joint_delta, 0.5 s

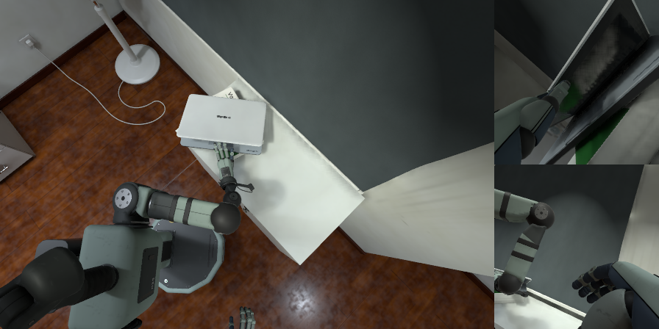R joints 89 78 74 119 -4 -40 -73, 399 -131 217, -18 81 -56, 50 56 65, 61, tips 13 3 104, 18 76 105, 3 76 105, -10 77 102. L joints 107 -9 1 116 68 -21 108, 322 424 66, -15 60 -78, 24 -75 -62, 26, tips 47 -87 63, 23 -122 80, 2 -130 85, -15 -122 81. Torso joints 751. Camera 435 134 1163, -2 24 -97, 100 3 -1

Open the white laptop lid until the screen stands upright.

R500499500500500501500501t500500500i500501500m500500500r500500500 L651551412562481565370502t500500500i500501500m504496495r500499499
